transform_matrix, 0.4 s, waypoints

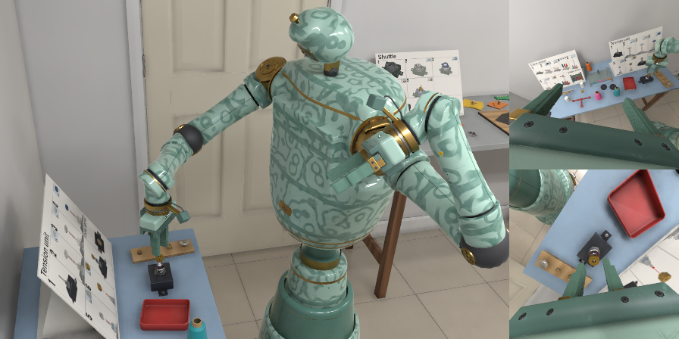R 489 -74 121, 0 0 -100, 78 63 0, 32. L 321 393 540, 77 -26 -58, -53 -77 -36, 110. Base. Camera 923 1074 1075, -46 -73 -50, -86 50 5
right matrix: -0.626 0.780 -0.004 0.489 0.780 0.626 -0.003 -0.074 0.000 -0.005 -1.000 0.121; gripper: 0.032
left matrix: 0.350 -0.531 0.772 0.321 -0.590 -0.765 -0.259 0.393 0.728 -0.364 -0.581 0.540; gripper: 0.110
base: 0.000 0.000 0.000

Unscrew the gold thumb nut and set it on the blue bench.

right matrix: -0.627 0.779 -0.001 0.490 0.779 0.627 -0.003 -0.077 -0.002 -0.002 -1.000 0.100
left matrix: 0.350 -0.531 0.772 0.321 -0.590 -0.765 -0.259 0.393 0.728 -0.364 -0.581 0.539
